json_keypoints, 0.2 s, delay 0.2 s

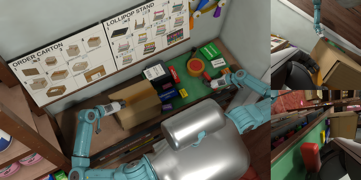R 402 -417 37, 67 -1 -75, 1 100 0, 21, tips 15 26 124, 21 63 126, 4 61 126. L 437 165 200, 25 -31 -92, 7 95 -30, 46, tips 15 -16 125, 21 -77 125, 4 -78 125. Base. Camera -154 285 1648, 40 -16 -90, -46 -89 -5
{"right": {"points": [322.3, -416.5, 126.2, 402.1, -437.7, 36.7, 402.5, -396.6, 36.7], "thumb": [14.7, 25.8, 124.4], "index": [21.0, 62.8, 125.6], "middle": [4.3, 61.0, 125.8]}, "left": {"points": [407.2, 201.9, 310.0, 439.4, 196.6, 189.9, 434.4, 133.7, 209.5], "thumb": [15.4, -16.3, 124.9], "index": [21.0, -77.3, 125.5], "middle": [4.1, -77.5, 125.3]}, "base": [0.0, 0.0, 0.000]}

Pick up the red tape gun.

{"right": {"points": [325.6, -417.4, 150.7, 405.5, -428.7, 61.3, 405.7, -407.7, 61.3], "thumb": [19.8, 65.6, 106.3], "index": [20.0, 35.8, 113.2], "middle": [4.3, 48.3, 118.7]}, "left": {"points": [406.6, 198.0, 303.8, 438.4, 195.1, 183.4, 433.4, 131.4, 202.0], "thumb": [16.0, -15.7, 125.0], "index": [21.5, -79.1, 125.5], "middle": [4.1, -77.6, 125.3]}, "base": [-0.1, 0.0, 0.000]}
